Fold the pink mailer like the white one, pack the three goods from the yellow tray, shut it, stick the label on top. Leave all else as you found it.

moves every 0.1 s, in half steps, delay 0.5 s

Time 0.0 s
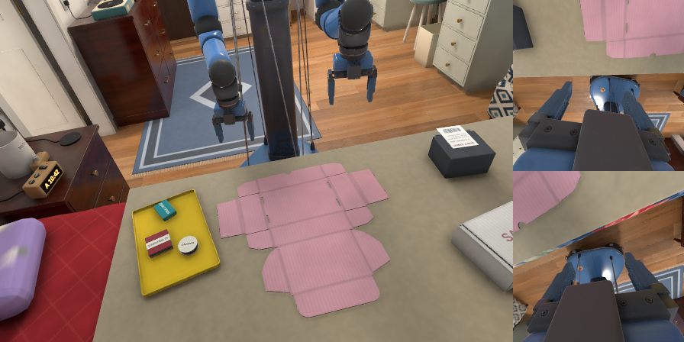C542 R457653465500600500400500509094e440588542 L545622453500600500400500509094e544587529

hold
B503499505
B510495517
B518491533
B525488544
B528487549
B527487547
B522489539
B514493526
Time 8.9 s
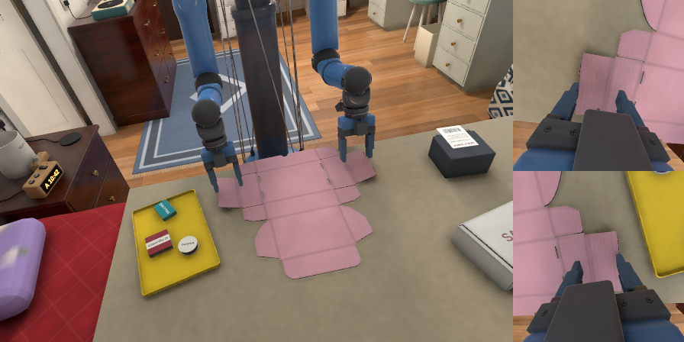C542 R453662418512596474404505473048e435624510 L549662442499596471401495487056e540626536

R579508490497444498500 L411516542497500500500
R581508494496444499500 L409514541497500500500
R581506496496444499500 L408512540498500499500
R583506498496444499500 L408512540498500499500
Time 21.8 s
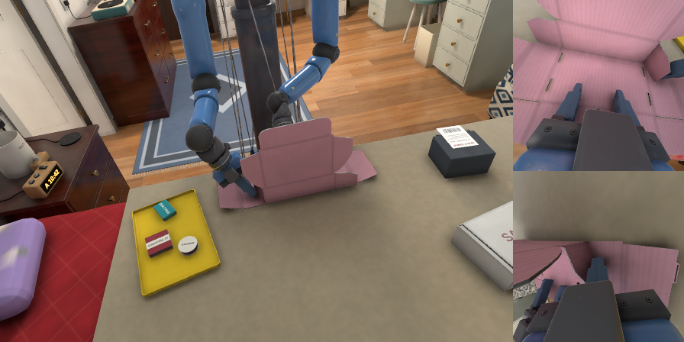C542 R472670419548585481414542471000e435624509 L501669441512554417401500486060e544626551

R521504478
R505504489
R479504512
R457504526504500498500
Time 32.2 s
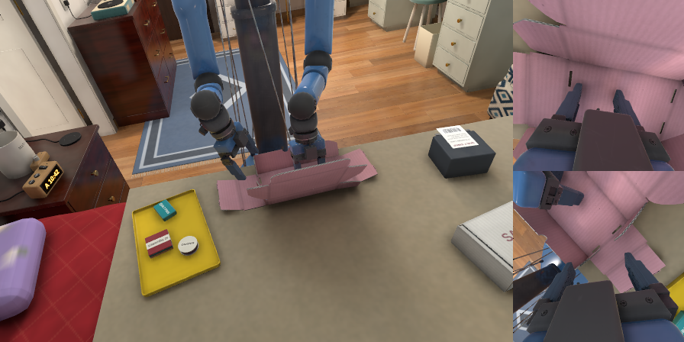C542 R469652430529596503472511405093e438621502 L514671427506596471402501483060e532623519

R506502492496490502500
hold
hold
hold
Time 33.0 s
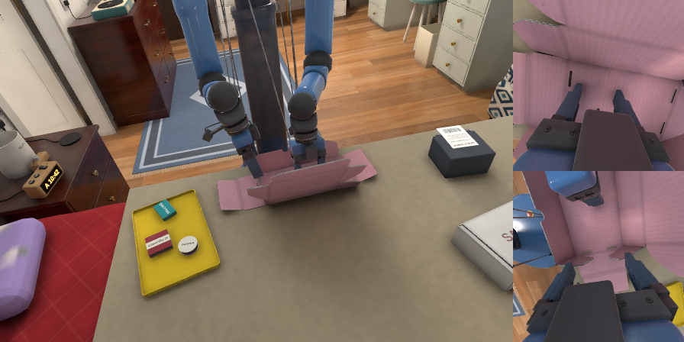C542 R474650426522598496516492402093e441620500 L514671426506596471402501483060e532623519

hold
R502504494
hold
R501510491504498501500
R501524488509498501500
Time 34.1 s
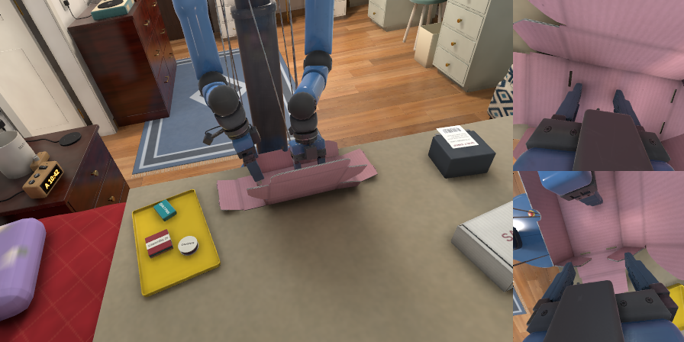C542 R474654425521598500517496401093e442619497 L514671426506596471402501483060e532623519

R505536506504500501477 L550442526505502521460
R507538507 L565466536506502519462
R509542509504498501466 L570484547506502519500
R509540504 L561492558506502519500
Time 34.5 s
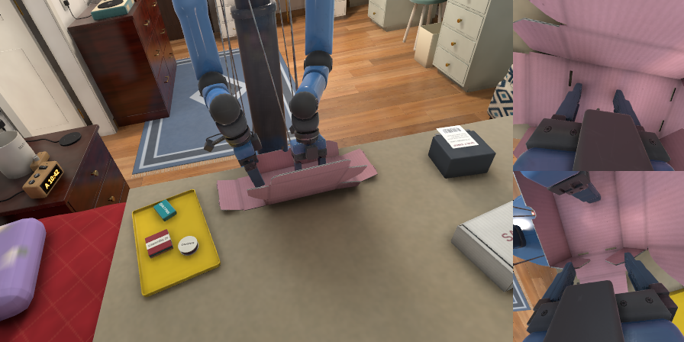C542 R474655423520598502517499401092e442619496 L514670427503596473401498484060e533623520

R509538501507500500490 L549496569506500519500
R507540500507500500500 L532502579504500518500
R506536499 L515512582504502518500
R506536499504498501500 L501530574507502522500
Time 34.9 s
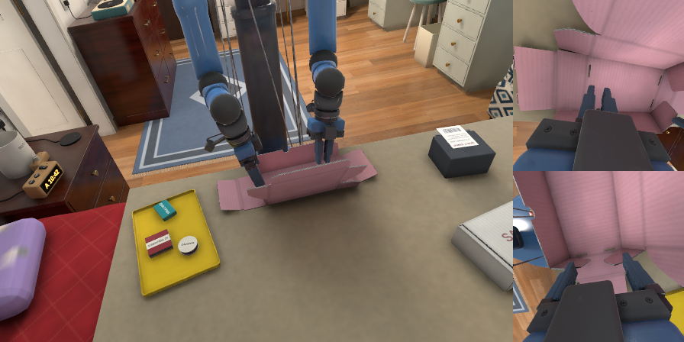C542 R474656423521598501517498401068e442619497 L527657435485596476403481485002e539625526

L490550552507502525500
L477570515507502522500
L474570491506502516500
L485540487503500510500
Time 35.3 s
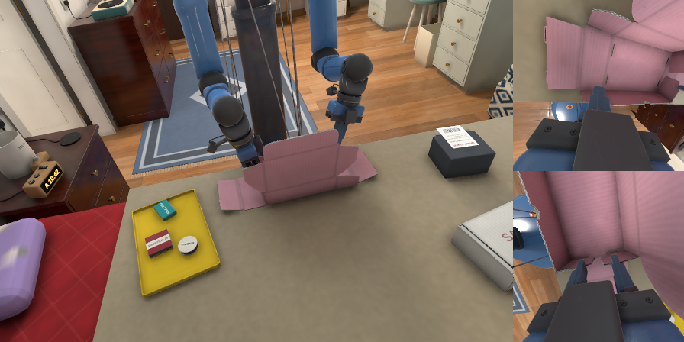C542 R475658424521598502516498401046e442619497 L535656450472594479406469485000e540626537

hold
hold
hold
hold
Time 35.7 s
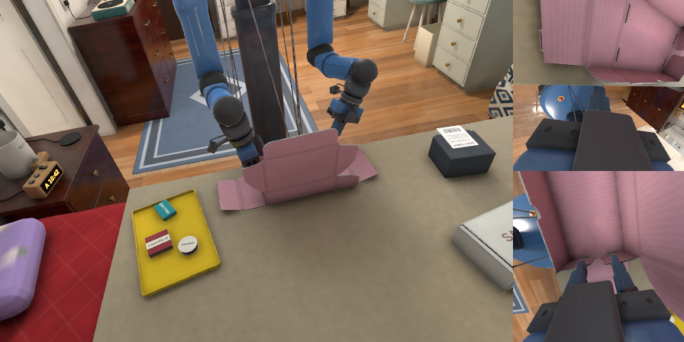C542 R475658424521598502517498401046e442619497 L532668462455588483413452485000e538626547

L501504491
L501506488
L502508487
hold
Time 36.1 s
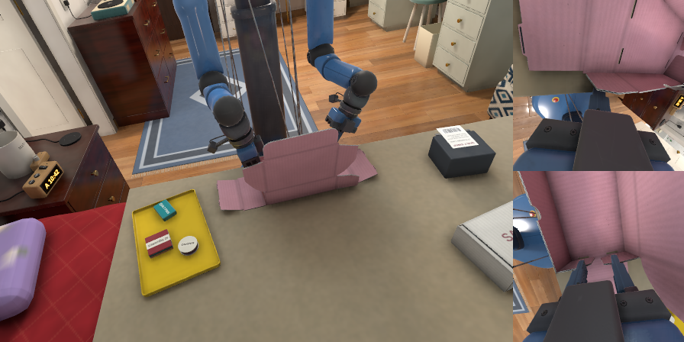C542 R475658424521598502517498401046e442619497 L531670462452586483415450485000e538626547

hold
L503504492
L510504483
L518504468
L518504447
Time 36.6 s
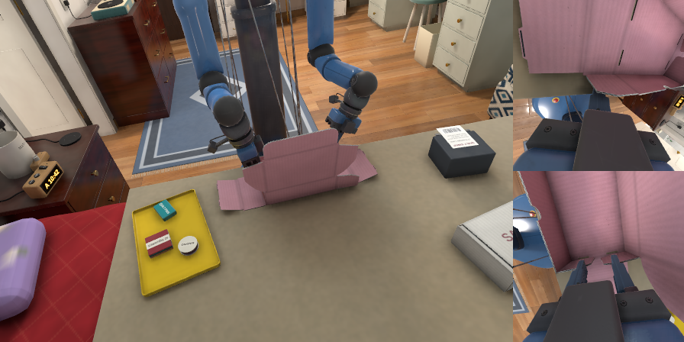C542 R476658424521598502517498401046e442619497 L531671461452586483415450485000e539626546

L512504428
L491502423
L469504426
L453504445
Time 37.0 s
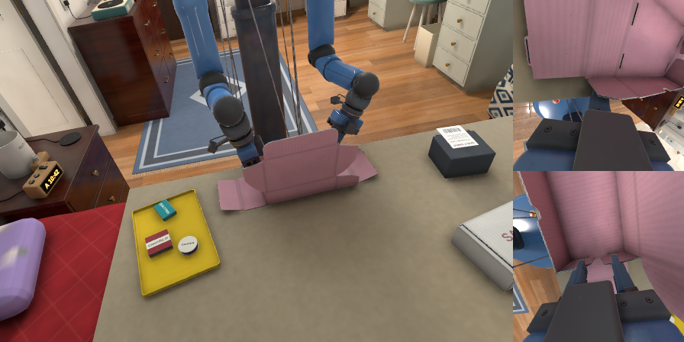C542 R476658424521598502517498401046e442619497 L533671458452586483415450485000e540626543

L447504465
L447504485
L451504497502500501500
L458504507
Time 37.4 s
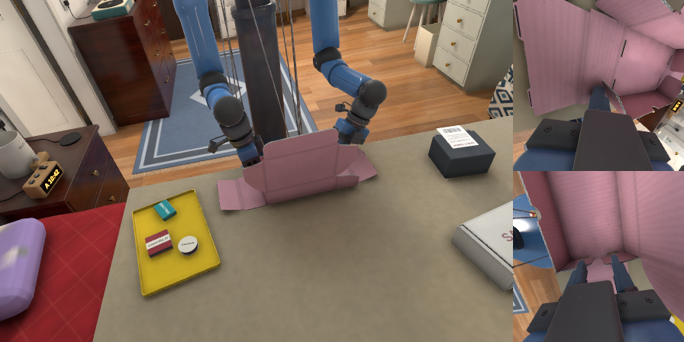C542 R476658424521598502517498401046e442619497 L531671443452586484415450485000e542625530

L466504513
L475504514
L489506509
L518504486
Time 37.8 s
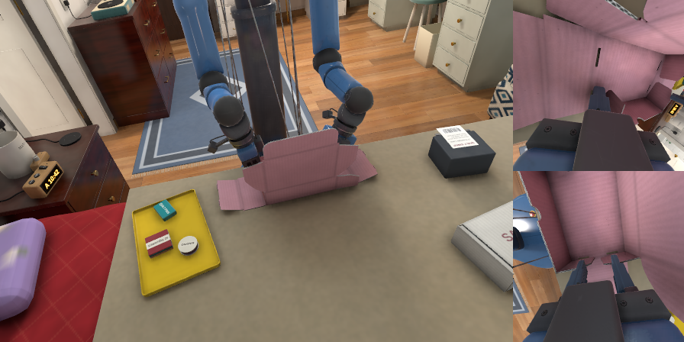C542 R476658424521598502517498401046e442619497 L520671440453587484415450485000e541625528

L549504466
L574504479
L590504501500500500500
L591494489497502500500
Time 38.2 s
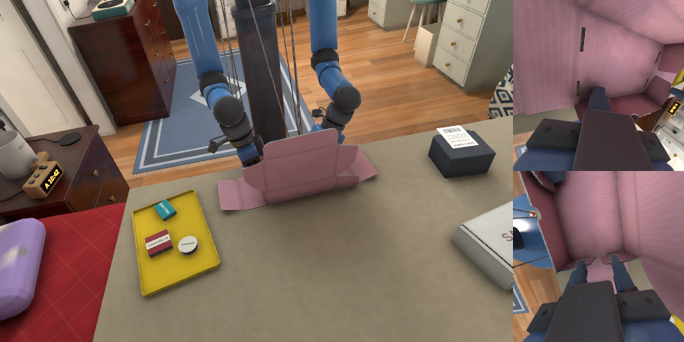C542 R476658424521598502517498401046e442619497 L514671444453586484415450485000e540626532

L584484464495504504500
L573486442494506505500
L564492430494506505500
L552496419495504504500
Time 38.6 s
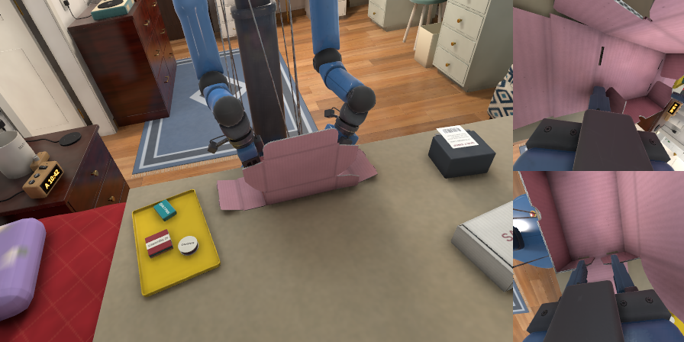C542 R476658424521598502517498401046e442619497 L529670441452586483415450485000e542625528

L538500412495504504500
L513508409492506504500
L487516412491506506500
L453522428491504506500
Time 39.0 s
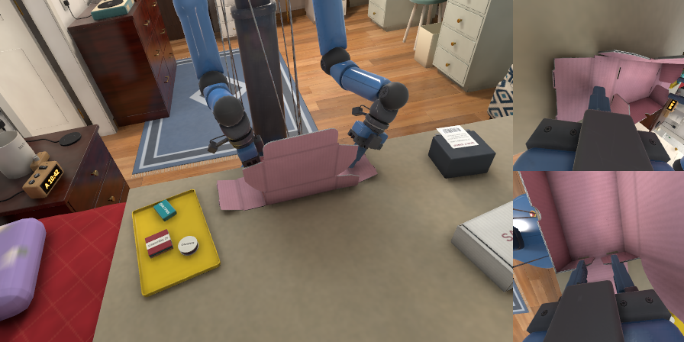C542 R476658424521598502517498401046e442619497 L546667431448583481417446491000e549621517

L436524452492504504500
L459518488
L494510523500500497500
L502508556497496490500
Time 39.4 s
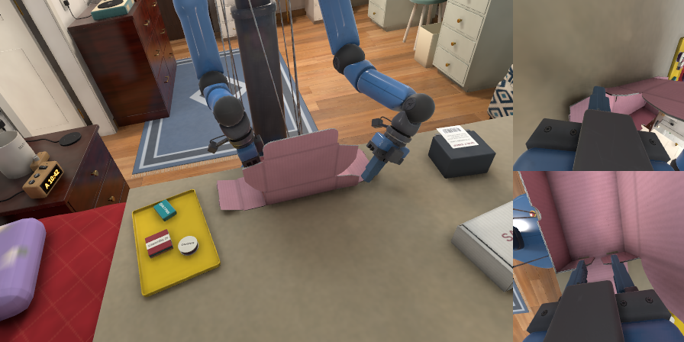C542 R476658424521598502517498401046e442619497 L549667413443580479419442498000e556613499

L488508575493494483500
L463506569492494480500
L442506550492496480500
L435506525492496480500
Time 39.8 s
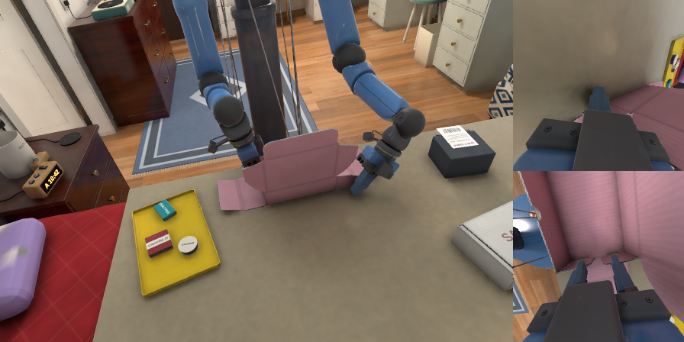C542 R476658424521598502517498401046e442619497 L541670411442578477419441502000e553613499

L438508505492496480500
L446506486493498483500
L453506474495498487500
L462504463499498492500
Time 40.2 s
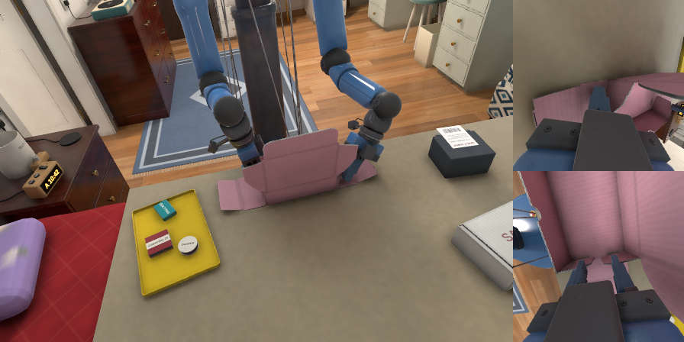C542 R476658424521598502517498401046e442619497 L536669424453583470412452502000e546622517

L473504461
L486506468
L497506480
L513506509
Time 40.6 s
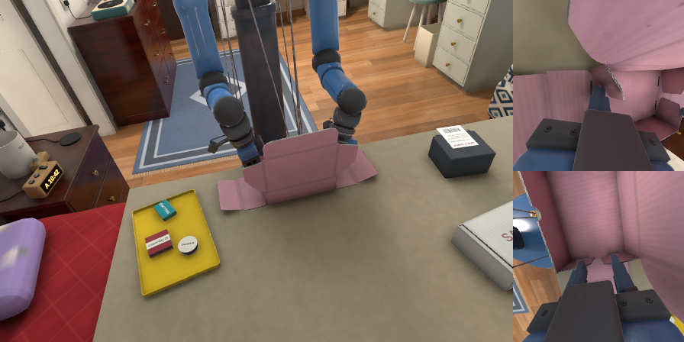C542 R476658424521598502517498401046e442619497 L522670425468587463406466502000e540624526

L531504532500502503500
L544506529503502510500
L549506510507502515500
L552506500510504517500
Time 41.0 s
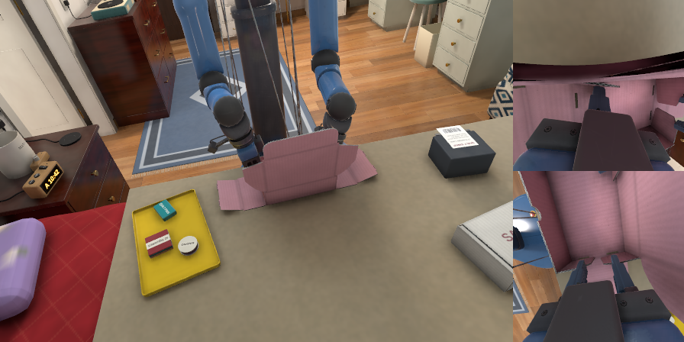C542 R476658424521598502517498401046e442619497 L519670420469588463405468502000e539623521

L554502499508502516500
L570484505503492507500
L586466510496484495500
L597466512494480488500
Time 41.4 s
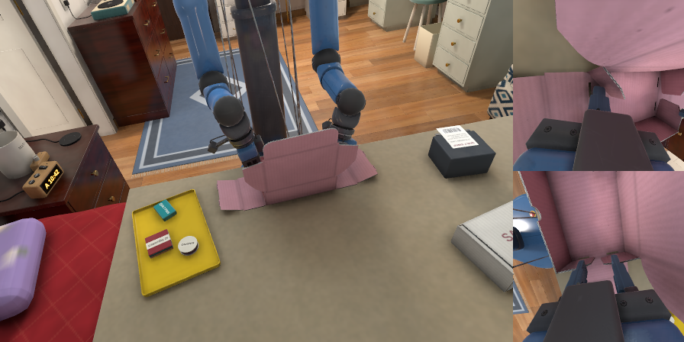C542 R476658424521598502517498401046e442619497 L527670426463586465408462502000e541624525

L601476510492478487500
L606488509492478487500
L600498507494480488500
L563502501497488493500
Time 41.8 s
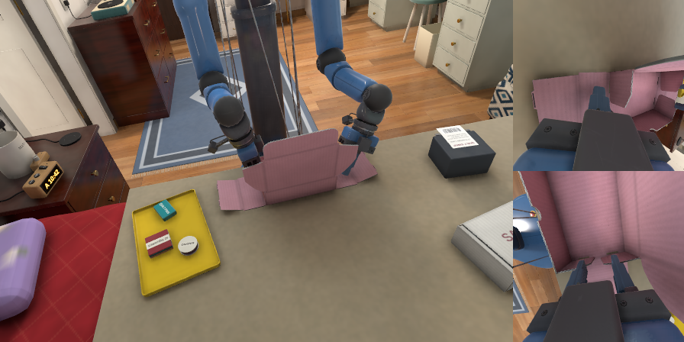C542 R476658424521598502517498401046e442619497 L540666428459584465410456499000e544624524

L521504495
hold
hold
L500506493501500498500
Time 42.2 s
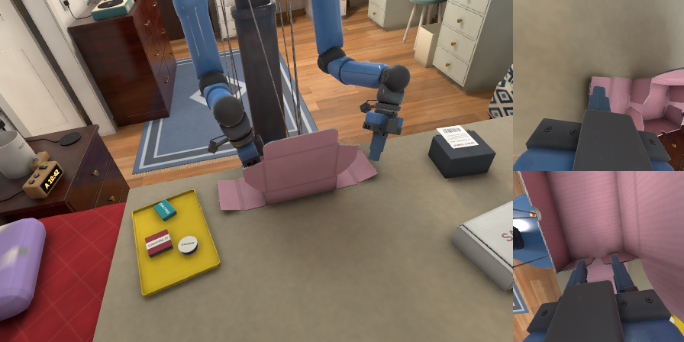C542 R476658424521598502517498401046e442619497 L565661432475585453408464485000e546625530

L499508494
L496524495
L496542495502498501500
L495550497
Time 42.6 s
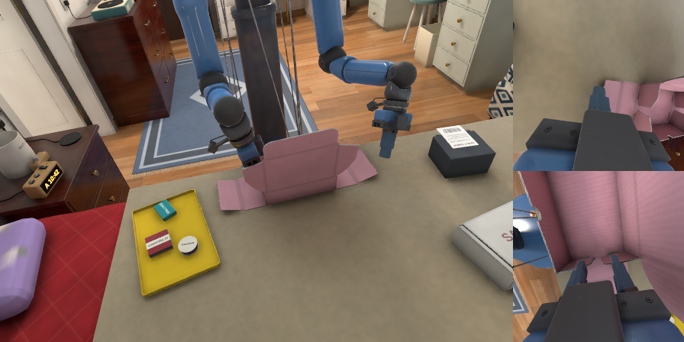C542 R476658424521598502517498401046e442619497 L568661433476585452408465484000e546625530

L492548497500498500500
L480532493499498502500
L466510488495498507540
L464484489490496515500
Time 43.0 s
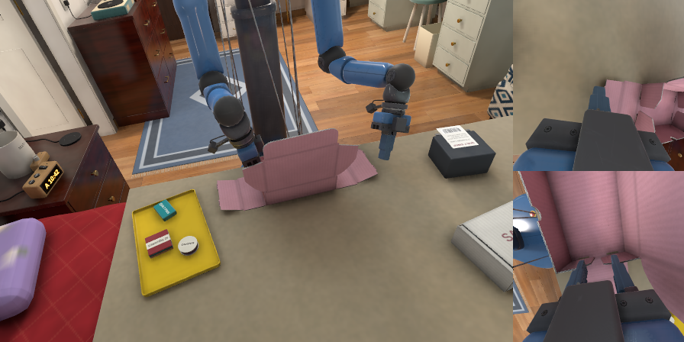C542 R476658424521598502517498401046e442619497 L567664433477585452407466484000e546625531

L468464490482494522500
L463458491480492525500
L464452489479490519500
L462454488478490514500
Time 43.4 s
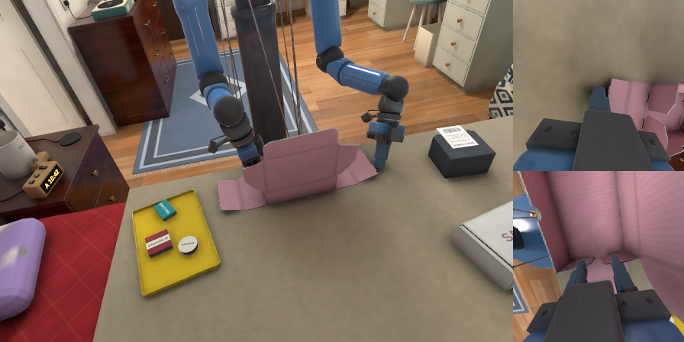C542 R476658424521598502517498401046e442619497 L563671432476583450409463483000e544626534

L455462488481490509500
L446470486489494505500
L437478482
L425490478
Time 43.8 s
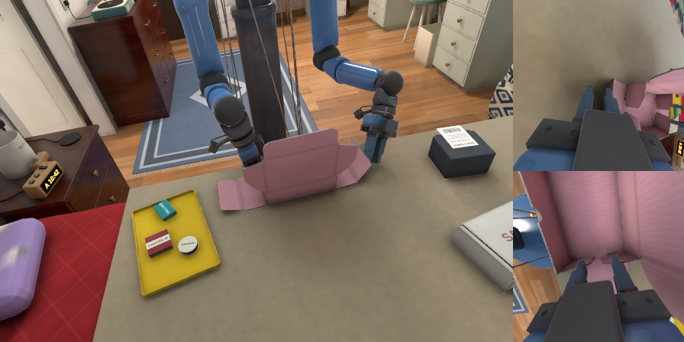C542 R476658424521598502517498402046e442619497 L556660432468570436417447484036e541626540

L422498479
L449504486
L481504492
hold
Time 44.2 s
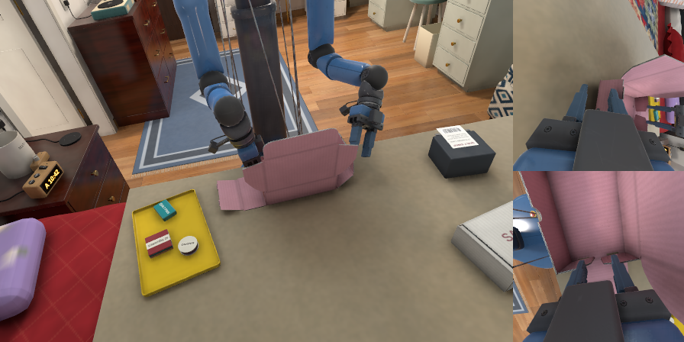C542 R476658424521598502517498402046e442619497 L545652430469562428420442485040e539626546

hold
R497538493503500502488 L470524486
R497540490 L445538481502500497500
R497542490 L457540484506500485500
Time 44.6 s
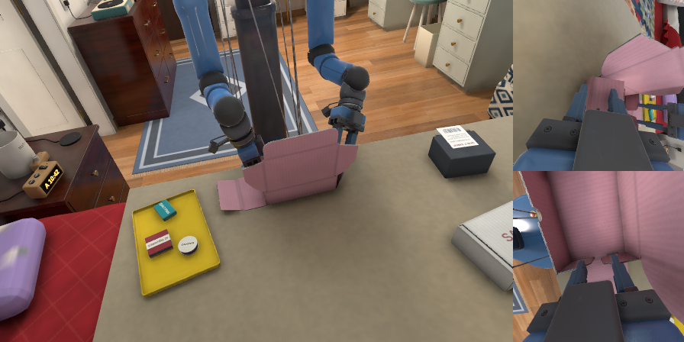C542 R476658424521598502517498402046e442619497 L534651428469562428420442485040e539626547

R497544490506500502500 L481538489508502471500
L493536490508502464500
L494534491509500463500
L494532491509500463500
